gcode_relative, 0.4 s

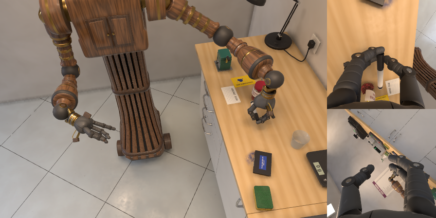R 541 -87 177, 57 78 -25, -64 23 -74, 34, tips 0 -26 145, 23 24 146, 0 25 147, -23 100 132. L 501 625 98, 11 -15 -98, -22 -97 13, 10, tips 0 13 144, 23 -2 145, 0 -15 147, -23 -84 143. Camera 1206 167 1165, -62 2 -79, 12 99 -7

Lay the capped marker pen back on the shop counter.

T1 G91 G1 X0.0 Y0.0 Z0.0 A0.0 B0.0 C0.0 S34.2
T1 M100 (ring) 0.0 1.1 0.1
T2 G91 G1 X10.3 Y58.9 Z-45.2 A8.1 B0.1 C7.9 S0.0
